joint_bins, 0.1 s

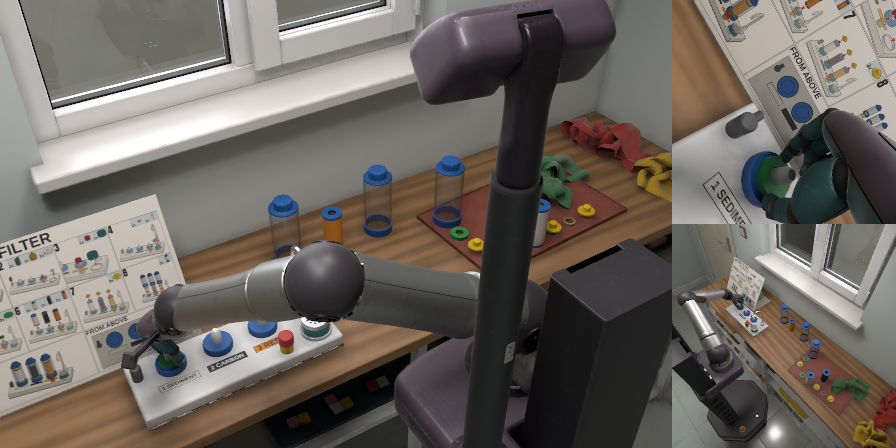R joints -82 59 -43 82 10 24 30, 474 453 863, 8 -19 -98, 93 37 0, 22, tips 14 21 124, 14 71 125, 6 45 66, -10 42 59, -21 41 54. Torso joints 667. Base. Camera -507 595 1868, 70 -37 -61, -49 -87 -4

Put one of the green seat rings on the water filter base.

128 128 128 128 128 128 128 63 127 126 128 128 129 128 128 128 128 128 128 128 128 128 128 128 128 128 128
